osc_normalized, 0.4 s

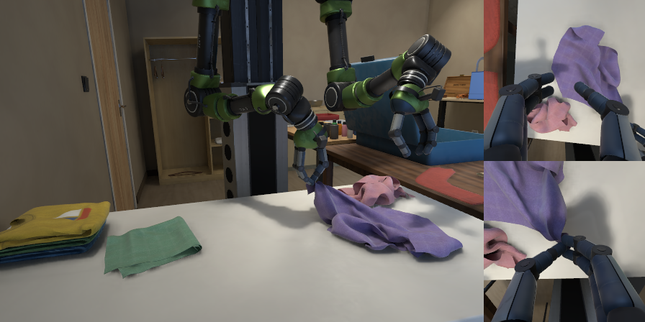R 330 -95 899, 1 0 -100, -24 -97 -1, 0, tips 0 -5 144, 12 4 146, -12 2 146. L 505 70 986, 25 -6 -97, -21 -98 1, 30, tips 0 24 145, 12 -23 147, -12 -23 147. Base. Camera 941 -621 1149, -86 45 -24, 47 88 -4

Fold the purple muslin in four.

[-0.139, -0.071, 0.013, 0.001, -0.001, -0.024, 1.00, 0.000, 0.000, 0.000, 0.000, 0.000, 0.000, 0.000, 0.000, 0.000, 0.044, -0.069, 0.004, 0.000, -0.021, -0.061, 0.53, 0.000, 0.000, 0.000, 0.000, 0.000, 0.000, 0.000, 0.000, 0.000, 0.000, 0.000, 0.000]
